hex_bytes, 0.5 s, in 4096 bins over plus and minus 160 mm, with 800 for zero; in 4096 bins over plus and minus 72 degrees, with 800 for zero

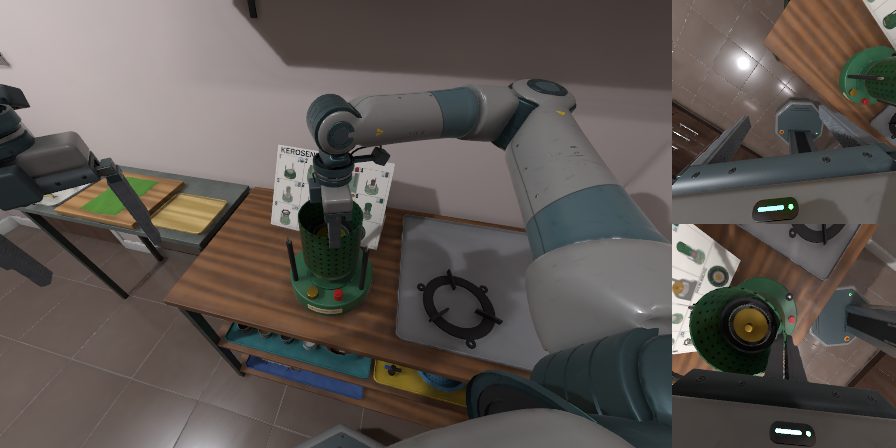R -3 413 372, 0 100 1, 12 1 -99, 4. L -350 292 237, 0 100 0, 84 0 55, 128. Base. Camera 688, 0 70 72, 100 0 0

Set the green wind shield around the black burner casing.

8007EFA31800800800FFF800800800800800800000800800800
